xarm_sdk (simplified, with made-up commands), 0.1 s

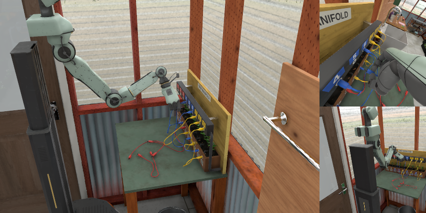R 716 -13 257, 27 14 -95, 3 -99 -13, 0, tips 22 42 129, 25 67 132, 8 54 76, -14 52 68. Base. Camera 287 -1622 1121, 17 88 -45, 98 -20 -2
arm.set_servo_cartesian([715.7, -12.5, 256.9, -171.9, -15.8, -0.5])
arm.set_gripper_position(0)
arm.move_thumb(22.5, 42.1, 128.6)
arm.move_index(25.0, 66.6, 131.8)
arm.move_middle(8.5, 53.7, 76.3)
arm.move_ring(-13.5, 51.8, 67.9)
base.move(0.0, 0.0, 0.0)

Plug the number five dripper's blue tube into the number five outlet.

arm.set_servo_cartesian([739.1, -19.0, 260.0, -173.9, -18.6, -3.5])
arm.move_thumb(25.5, 64.9, 114.8)
arm.move_index(29.5, 43.5, 114.7)
arm.move_middle(8.4, 53.7, 77.0)
arm.move_ring(-13.5, 51.9, 67.8)
base.move(0.1, 0.0, 0.0)
